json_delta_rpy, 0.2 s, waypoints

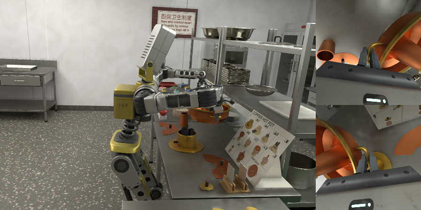R 464 41 213, 16 43 -89, 9 -90 -42, 10. L 428 368 211, 1 -42 -91, 11 -90 42, 10. Base. Camera 110 -1441 690, 0 96 -27, 100 1 5

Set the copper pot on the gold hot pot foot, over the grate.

{"right": {"position": {"x": -29.8, "y": -20.3, "z": 20.0}, "rotation": {"roll": 0.3, "pitch": -0.1, "yaw": -0.2}, "grip": 0.00}, "left": {"position": {"x": -29.8, "y": -20.3, "z": 20.0}, "rotation": {"roll": -0.5, "pitch": 0.6, "yaw": 0.1}, "grip": 0.00}, "base": {"forward": 0.3, "left": -0.1, "turn_left": 0.0}}
